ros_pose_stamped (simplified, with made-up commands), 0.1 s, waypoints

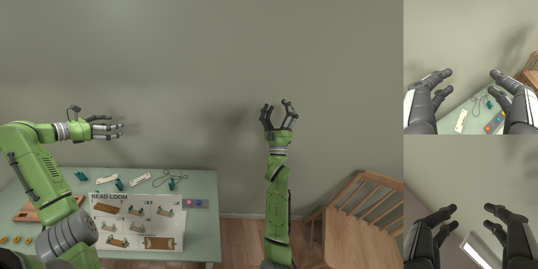R 629 -268 557, 74 -3 67, 56 58 -59, 50, tips 18 -33 147, 18 33 147, -18 33 147, -18 -33 147. L 598 380 472, 74 -54 -41, -59 -81 0, 69, tips 18 43 147, 18 -42 147, -18 -42 147, -18 42 147. Base. Camera 118 4 851, 76 2 -65, 3 -100 0
right_pose: {position: {x: 0.6291, y: -0.2677, z: 0.5571}, orientation: {x: -0.172, y: 0.365, z: -0.423, w: 0.811}}
right_gripper: {position: 0.0497}
right_thumb: {thumb_x: 0.0184, thumb_y: -0.0329, thumb_z: 0.1469}
right_index: {index_x: 0.0184, index_y: 0.0328, index_z: 0.1469}
right_middle: {middle_x: -0.0184, middle_y: 0.0328, middle_z: 0.1469}
right_ring: {ring_x: -0.0184, ring_y: -0.0328, ring_z: 0.1469}
left_pose: {position: {x: 0.5985, y: 0.3799, z: 0.4723}, orientation: {x: 0.798, y: -0.259, z: 0.518, w: 0.169}}
left_gripper: {position: 0.0690}
left_thumb: {thumb_x: 0.0184, thumb_y: 0.0427, thumb_z: 0.1469}
left_index: {index_x: 0.0184, index_y: -0.0423, index_z: 0.1468}
left_middle: {middle_x: -0.0184, middle_y: -0.0423, middle_z: 0.1468}
left_ring: {ring_x: -0.0184, ring_y: 0.0424, ring_z: 0.1468}
base: {forward: 0.0000, left: 0.0000, turn_left: 0.000}

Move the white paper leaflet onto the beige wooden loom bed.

right_pose: {position: {x: 0.6264, y: -0.1920, z: 0.5595}, orientation: {x: -0.232, y: 0.253, z: -0.434, w: 0.833}}
right_gripper: {position: 0.0501}
right_thumb: {thumb_x: 0.0184, thumb_y: -0.0332, thumb_z: 0.1469}
right_index: {index_x: 0.0184, index_y: 0.0334, index_z: 0.1470}
right_middle: {middle_x: -0.0184, middle_y: 0.0334, middle_z: 0.1470}
right_ring: {ring_x: -0.0184, ring_y: -0.0334, ring_z: 0.1470}
left_pose: {position: {x: 0.5980, y: 0.3801, z: 0.4725}, orientation: {x: 0.799, y: -0.259, z: 0.517, w: 0.168}}
left_gripper: {position: 0.0697}
left_thumb: {thumb_x: 0.0184, thumb_y: 0.0425, thumb_z: 0.1469}
left_index: {index_x: 0.0184, index_y: -0.0427, index_z: 0.1469}
left_middle: {middle_x: -0.0184, middle_y: -0.0427, middle_z: 0.1469}
left_ring: {ring_x: -0.0184, ring_y: 0.0427, ring_z: 0.1468}
base: {forward: 0.0001, left: 0.0001, turn_left: 0.000}
